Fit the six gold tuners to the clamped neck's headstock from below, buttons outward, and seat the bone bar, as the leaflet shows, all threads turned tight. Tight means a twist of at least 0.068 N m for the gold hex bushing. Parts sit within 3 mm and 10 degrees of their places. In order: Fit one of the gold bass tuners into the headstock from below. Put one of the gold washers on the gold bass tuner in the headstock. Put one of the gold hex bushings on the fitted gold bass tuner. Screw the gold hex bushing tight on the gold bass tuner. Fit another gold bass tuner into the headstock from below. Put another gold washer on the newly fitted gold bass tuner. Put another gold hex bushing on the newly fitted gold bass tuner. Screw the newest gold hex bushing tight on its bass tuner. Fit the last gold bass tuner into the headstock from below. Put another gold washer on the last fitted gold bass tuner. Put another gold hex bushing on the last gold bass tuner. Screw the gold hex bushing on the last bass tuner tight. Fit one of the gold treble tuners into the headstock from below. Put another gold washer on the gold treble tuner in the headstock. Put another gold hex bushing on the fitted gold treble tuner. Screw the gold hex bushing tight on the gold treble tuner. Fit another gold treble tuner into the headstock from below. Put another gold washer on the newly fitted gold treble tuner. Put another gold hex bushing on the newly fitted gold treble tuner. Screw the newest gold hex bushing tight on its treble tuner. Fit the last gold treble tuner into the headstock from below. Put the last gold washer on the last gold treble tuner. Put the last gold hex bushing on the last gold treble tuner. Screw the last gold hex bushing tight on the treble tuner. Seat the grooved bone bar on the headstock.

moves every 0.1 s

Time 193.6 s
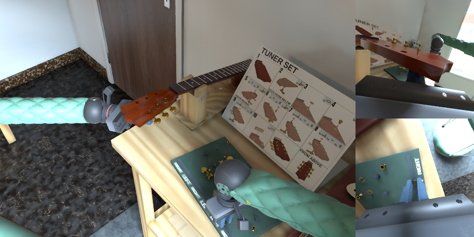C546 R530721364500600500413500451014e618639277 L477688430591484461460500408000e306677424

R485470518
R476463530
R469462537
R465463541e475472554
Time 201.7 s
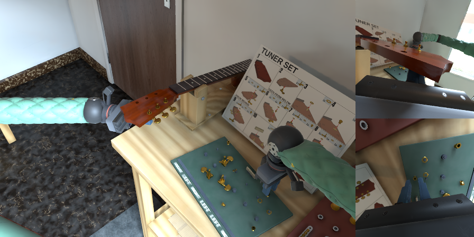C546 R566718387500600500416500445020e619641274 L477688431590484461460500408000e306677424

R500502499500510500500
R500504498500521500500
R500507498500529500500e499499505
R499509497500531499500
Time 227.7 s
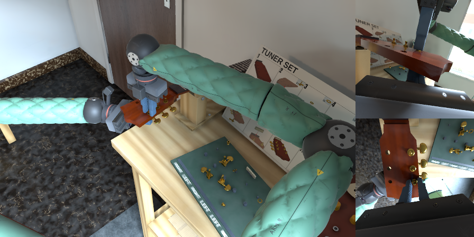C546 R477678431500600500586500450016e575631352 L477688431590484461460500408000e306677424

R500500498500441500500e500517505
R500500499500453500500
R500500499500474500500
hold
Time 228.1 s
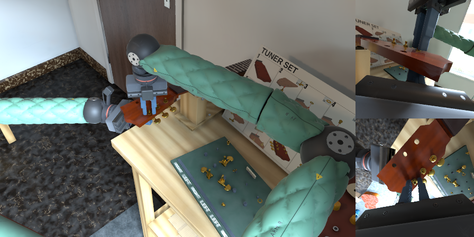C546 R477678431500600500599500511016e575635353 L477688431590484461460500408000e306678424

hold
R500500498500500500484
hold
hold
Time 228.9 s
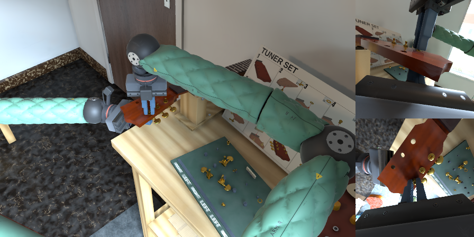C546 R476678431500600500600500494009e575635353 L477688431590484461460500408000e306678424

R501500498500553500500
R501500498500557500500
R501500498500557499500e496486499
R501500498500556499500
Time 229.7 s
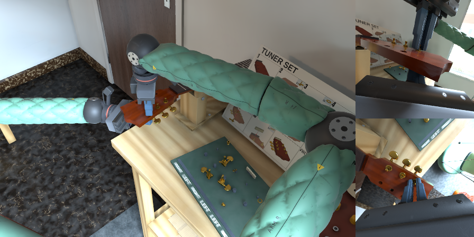C546 R476678431500600500501500400009e574622350 L477688430590484461460500408000e306678424

R501500498500557499500e494483498 L501496499
R501500498500556500500
R501500498500557500500e492480497
R501500498500556499500
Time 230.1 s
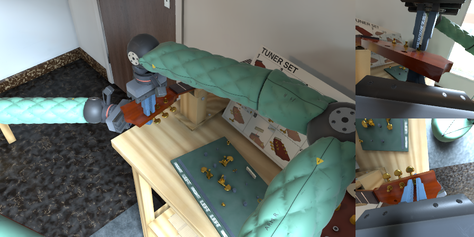C546 R476678431499600500422500438009e572614348 L477688431591484461460500408000e306677424

R501500498500556499500 L500497498
R501500498500557500500
R501500498500556500500e489481498 L501497498
R501500498499557500500
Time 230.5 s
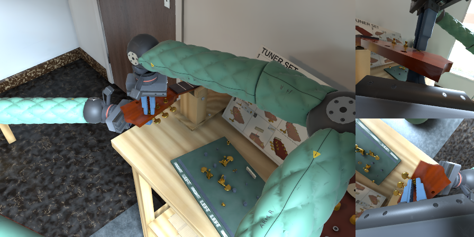C546 R477678431500600500401500513009e569606345 L477688431590484461460500408000e306677424

R501500498499557499500
R501500498500556499500e485477497
R500500498500556499500
R500500498500557500500
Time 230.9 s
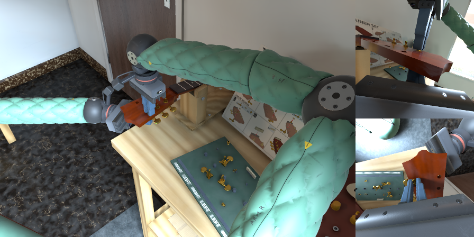C546 R477678431500600500442500581009e563595343 L477688431590484461460500408000e306677424

R500500498500556500500e482477496
R500500498500555500500
R500500498500557500500
R500500498500554500500
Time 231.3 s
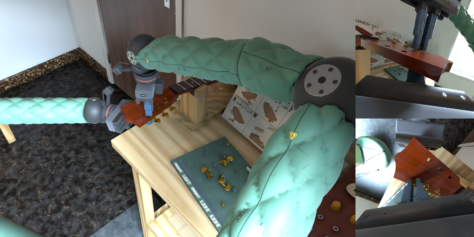C546 R477678431500600500519500598009e556584339 L477688431590484461460500408000e306677424

R501500498500535500500
R501500498500514500500
hold
hold
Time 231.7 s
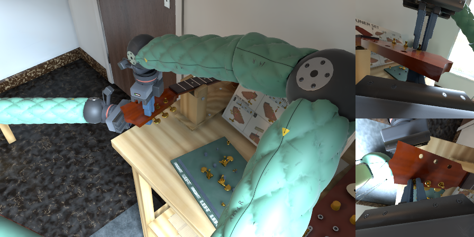C546 R477678431499600500539500592009e552580338 L477688431590484461460500408000e306677424

R500500498500476500510
R500500498500452500507e517526512
R500500498500439500500
R500500498500439500500
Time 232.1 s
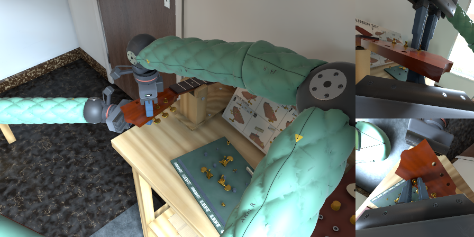C546 R477678431500600500476500597016e558587340 L477688431590484461460500408000e306677424

R501501498500439500500
R501500499500438500500
R500500499500439500500e512530511
R500500498500441500500
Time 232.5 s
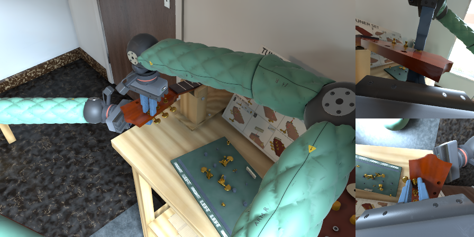C546 R477678431500600499415500552016e566600344 L477688431590484461460500408000e306677424

R500500498500440500500
R501500498500439501500e509527510 L500496498
R501501499500439501500
R500501498501442500500
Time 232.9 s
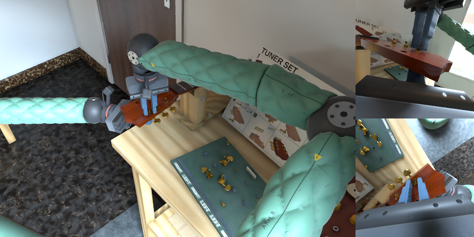C546 R477678431500600499405500469016e570610347 L477688431591484461460500408000e306677424

R500500498501443500500 L501497498
R500500498500441500500e504522508
R500500499500442500500
R500501499500442500500
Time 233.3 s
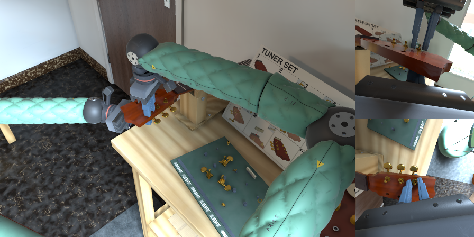C546 R477678431500600500468500405016e573618349 L477688430590484461460500408000e306677424

R500501498500443500500e503521507
R501500498500442500500
R500499498500442500500
R500500499500442500500e501519507
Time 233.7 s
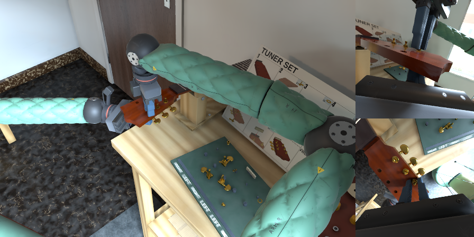C546 R477678431501600500539500408016e574626351 L477688430590484461460500408000e306677424

R500501499500441500500
R500501498500443500500
R501501498500442500500e500518506
R501500498500442500500
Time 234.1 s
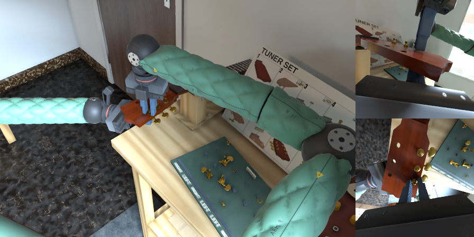C546 R477678431500600500597500477016e575633352 L477688431590484461460500408000e306677424

R500499499500451500500
R500500499500472500500
hold
hold
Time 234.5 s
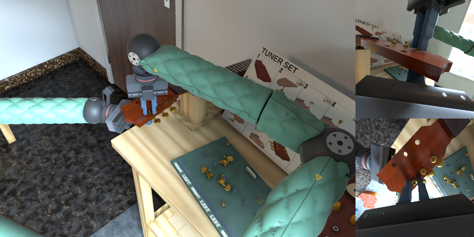C546 R477678431500600500599500512016e576636353 L477688431590484461460500408000e306677424

R500500498500500500484
hold
R500500498
hold
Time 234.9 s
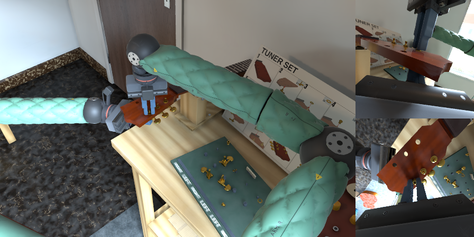C546 R477678431500600500599500512010e575636353 L477688431590484461460500408000e306677424

R501500498500502500500
R501500498500519500500e498495500
R501500498500541500500
R501500498500555500500
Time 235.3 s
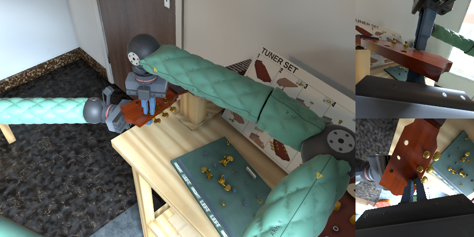C546 R477678431500600500597500475009e575634353 L477688430590484461460500408000e306678424

R501500498500559500500e496486499
R501500498500559499500
R501500498500557499500
R501500498500546500500
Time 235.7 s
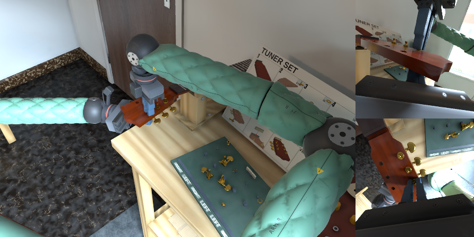C546 R476678431500600500556500417009e575628351 L477688430590484461460500408000e306677424

R501500498500532500500
R501500498500522500500e496493501
R501500498500520500500
R501500498500520500500
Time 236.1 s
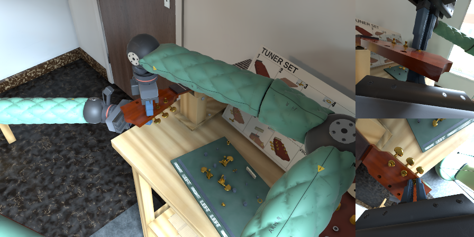C546 R477678431500600500517500402009e574624350 L477688430590484461460500408000e306677424

R501500498500521499500
R501500498500532499500
R501500498500547500500e494487499
R501500498500557500500
